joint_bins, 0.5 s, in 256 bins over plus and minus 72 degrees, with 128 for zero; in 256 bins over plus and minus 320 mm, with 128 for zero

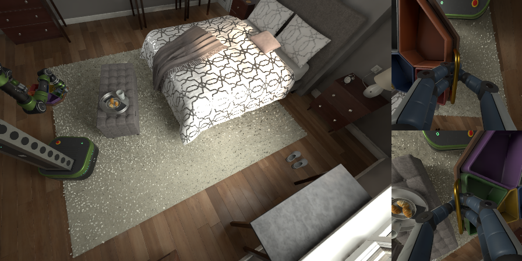R joints -11 -5 102 -25 -101 -83, 422 -165 843, 0 26 -97, 0 97 26, 0, tips 0 -1 143, 12 1 144, -12 -1 145. L joints -10 -6 103 -25 -100 -84, 422 173 842, 0 -26 -97, 0 97 -26, 0, tips 0 2 143, 12 0 144, -12 2 145. Torso joints 699. Base. Camera -660 -1311 2152, 48 -9 -87, -1 -100 9

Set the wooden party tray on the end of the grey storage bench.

135 132 121 130 132 122 0 128 128 128 128 128 128 128 128 128 123 134 121 126 125 132 0 128 128 128 128 128 128 128 128 128 128 163 152 108
